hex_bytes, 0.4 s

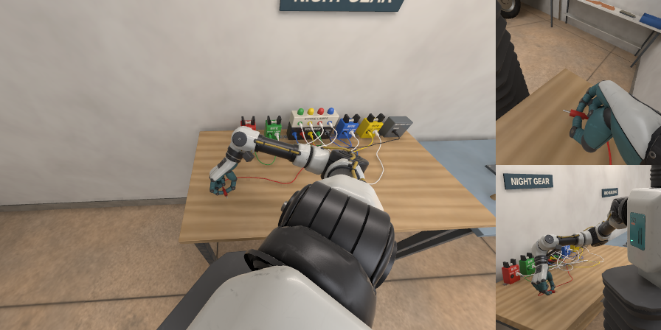R -79 562 338, 12 92 -37, -95 0 -31, 1, tips 18 34 106, 19 56 108, 6 45 63, -10 43 56, -22 42 51. Base. Head -51 49. Camera 627, 1 76 65, 100 -1 0

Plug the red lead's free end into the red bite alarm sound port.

6B27B664C8A67E1BF9FFF800800800800800800800800800800800800800800800800800800800800
